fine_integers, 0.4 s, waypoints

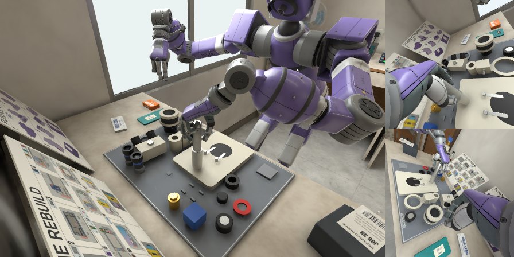R 446 -310 218, 0 0 -100, 76 65 0, 4, tips 15 37 125, 24 56 125, 6 57 125, -10 40 66. L 570 1 147, 0 1 -100, -55 83 1, 27, tips 15 -25 124, 24 -67 125, 7 -68 125, -10 -42 58. Base. Camera 932 361 514, -58 -60 -55, -72 69 -1
44602,-30973,21792,13219,28483,-53,394,1475,3726,12457,2375,5582,12502,631,5658,12540,-1004,4022,6593,57012,136,14728,-9072,30064,193,2727,1547,-2539,12401,2359,-6733,12478,673,-6799,12462,-1031,-4188,5832,0,0,0

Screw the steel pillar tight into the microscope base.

44609,-30988,21792,13219,28477,-63,434,1455,3697,12387,2380,5597,12507,627,5671,12492,-1002,4022,6603,57052,42,14768,-21218,23168,63,2981,1551,-2448,12409,2359,-6913,12478,674,-6949,12563,-1030,-4034,6564,-2,-16,1
